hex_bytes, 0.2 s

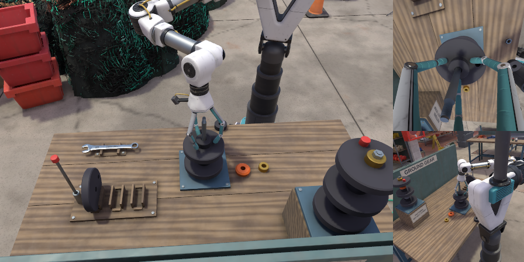R 17 797 702, 6 99 -14, 59 8 80, 68, tips 0 -40 199, 36 20 199, -35 20 200. Base. Camera 971, -1 73 68, 100 1 0

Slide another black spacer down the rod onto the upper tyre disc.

7EB7FA7CF8008008009A1800800800800800800800800800800800800
